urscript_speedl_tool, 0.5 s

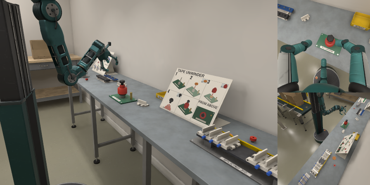R -204 238 1435, 33 74 58, 48 40 -78, 74, tips 0 -46 153, 39 23 153, -39 23 153. Base. Camera 517, 0 30 95, 100 0 0

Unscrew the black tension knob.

speedl(in_tool([0.040, 0.020, 0.000, -0.01, 0.10, 0.16]), a=5)
rq_move(126)
set_thumb([0.000, 0.000, 0.000])
set_index([0.000, 0.000, 0.000])
set_middle([0.000, 0.000, 0.000])
set_base([0.000, 0.000, 0.000])
